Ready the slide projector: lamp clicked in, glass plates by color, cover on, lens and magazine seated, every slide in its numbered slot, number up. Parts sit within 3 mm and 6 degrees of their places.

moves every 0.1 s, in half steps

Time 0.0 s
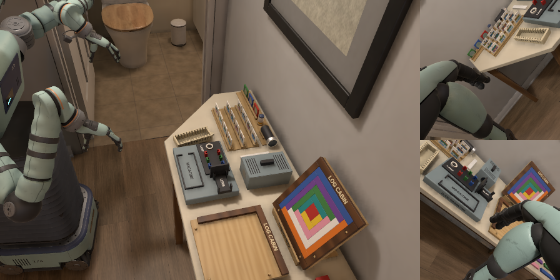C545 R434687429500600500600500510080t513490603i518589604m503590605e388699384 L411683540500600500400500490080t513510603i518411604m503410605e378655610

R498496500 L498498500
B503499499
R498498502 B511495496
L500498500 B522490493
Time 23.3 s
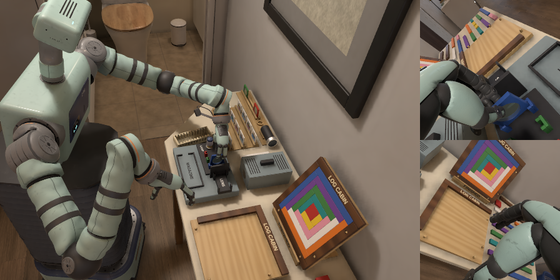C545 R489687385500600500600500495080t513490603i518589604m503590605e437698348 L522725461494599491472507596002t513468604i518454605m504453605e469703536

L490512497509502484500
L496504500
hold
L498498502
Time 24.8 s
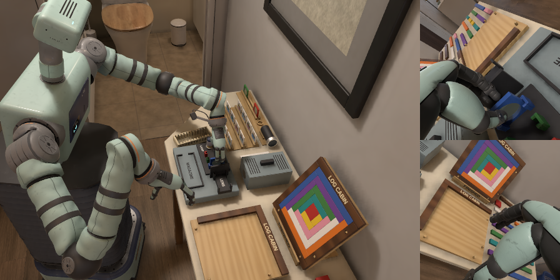C545 R489687385500600500600500495080t513490603i518589604m503590605e437698348 L521727460502600496473504596015t513475604i518446605m504446605e469704536

L503450518500490500500
L513462553500480500500
L523484585500470500500
L526496602498464500500
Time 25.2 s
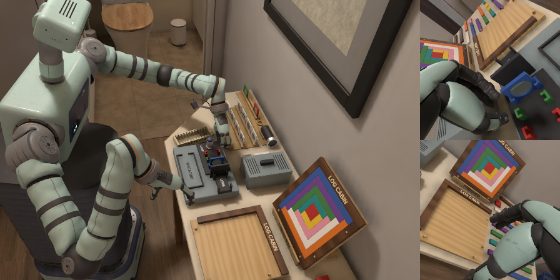C545 R489687385500600500600500495080t513490603i518589604m503590605e437698348 L525721474503600496456505590018t513476604i518445605m504445605e468701545

L528498606498462500500e473508559
L528498604500462498500
L528498602500464498500
L528496602500464500500
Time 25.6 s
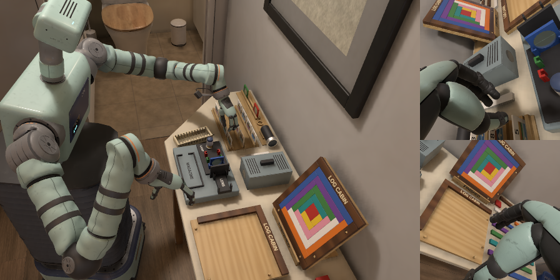C545 R489687385500600500600500495080t513490603i518589604m503590605e437698348 L532721496505600496433506574018t513476604i518445605m504445605e462702558

L528496602500462500500
L528498602500462498500
L528498602500464498500
L528496602502464500500
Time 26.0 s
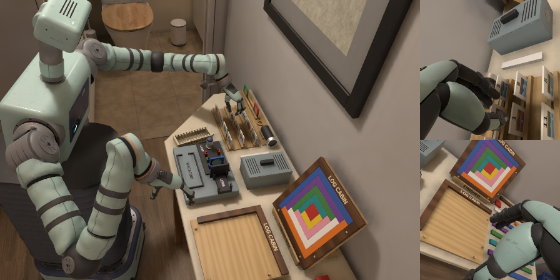C545 R489687385500600500600500495080t513490603i518589604m503590605e437699348 L538721516506600497417507555018t513476604i518445605m504445605e456699567

L528498602502462500500e487494519
L528498602500462498500e487496515
L528496602500462498500e491492514
L528496602500462498500
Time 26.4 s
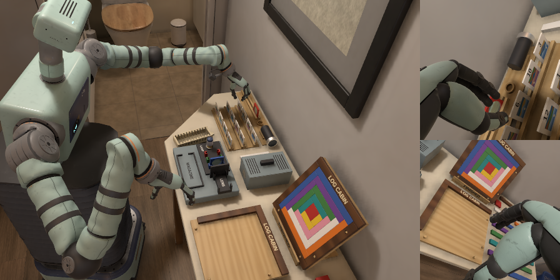C545 R489687385500600500600500495080t513490603i518589604m503590605e437698348 L546721542507600498404507525018t513476604i518445605m504445605e453697572

L528498600500464498500
L528498600500464498500
L528496600502462500500
L528496600502462500500
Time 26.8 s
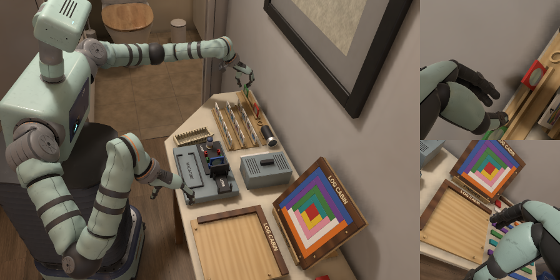C545 R489687385500600500600500495080t513490603i518589604m503590605e437699348 L552721564507600500400507498018t513476604i518445605m504445605e454694573

L527498596500464498500
L521514581500466498500
L517532561502472498500
L510552531502484498500
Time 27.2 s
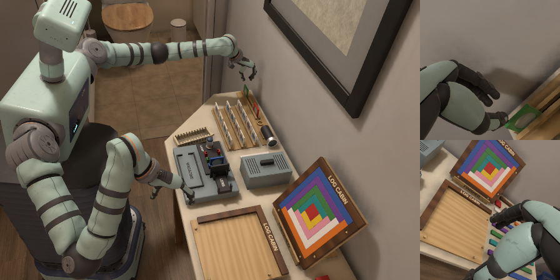C545 R489687385500600500600500495080t513490603i518589604m503590605e437698348 L557726581507600501403507475018t513476604i518445605m504445605e457691571

L502564508
L498544498
hold
hold
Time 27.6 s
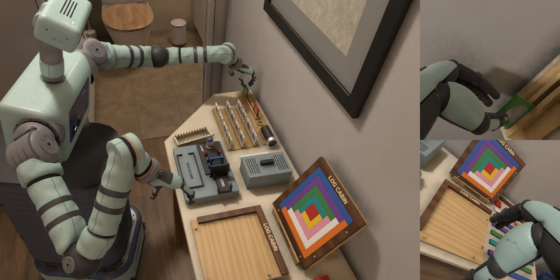C545 R489686385500600500600500495080t513490603i518589604m503590605e437698348 L557734581508600502404508474018t513476604i518445605m504445605e458695569

hold
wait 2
L498496496
hold
hold
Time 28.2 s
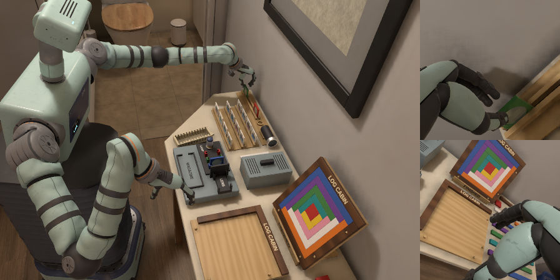C545 R489687385500600500600500495080t513490603i518589604m503590605e437698348 L557734580508600502404508474018t513476604i518445605m504445605e458695569

L496496498
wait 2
L496506502t500496500i500505500m500504500
L496514502
L496514500i500506500m500504500
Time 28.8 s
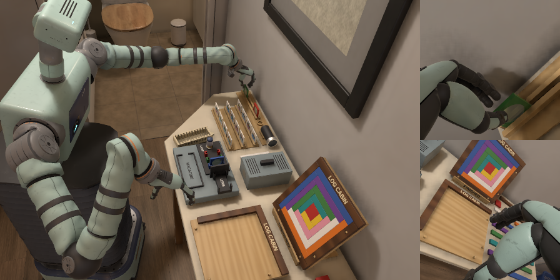C545 R489687385500600500600500495080t513490603i518589604m503590605e437698348 L557735580508600502404508474015t513475604i518447606m504447605e457695569

L498508500t500496500i499505499m500504500
Lm500504500
Lt500497500i500502500
L496496500t500499500i500501500m499500500
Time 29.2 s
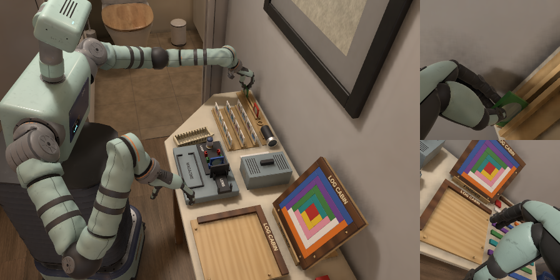C545 R489687385500600500600500495080t513490603i518589604m503590605e437698348 L557737581508600502404508474005t513471604i517453605m504452605e458696568

L496492500t500495498i500504499m500501499
L496464500t501491497i499507498m500503499
L496432498500502500500t501490497i499507498
L495410488500514502500
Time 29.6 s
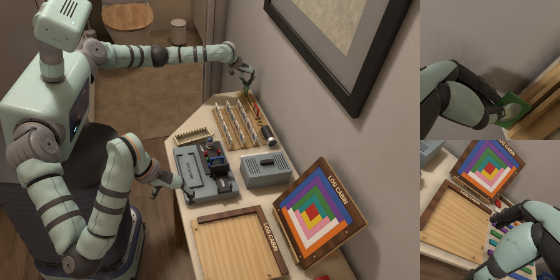C545 R489687385500600500600500495080t513490603i518589604m503590605e437698348 L557731581508600502404508475002t513468604i517454605m503453605e457694570

L489402475498526502500
L482416457498530502500i500507497
L479438443498530502500i500508497m500503498
L479462439498532502500
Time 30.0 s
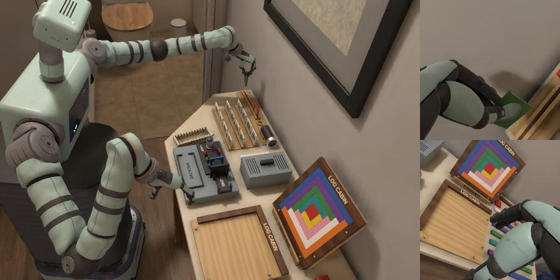C545 R489687385500600500600500495080t513490603i518589604m503590605e437698348 L554713572506600500400506495002t513468604i517454605m503453605e457689573

L479480439496534502500
L474492426496534502500
L467496408496534502500
L464498400498534502500
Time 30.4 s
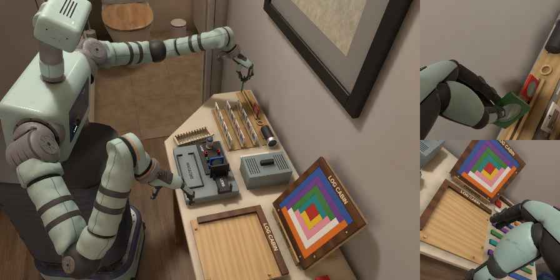C545 R489687385500600500600500495080t513490603i518589604m503590605e437698348 L549711556505600497402506521002t513468604i517455605m503453604e455691573

L464498398498534502500
L466498398496534504500
L466498398496534504500
L466498398496532502500
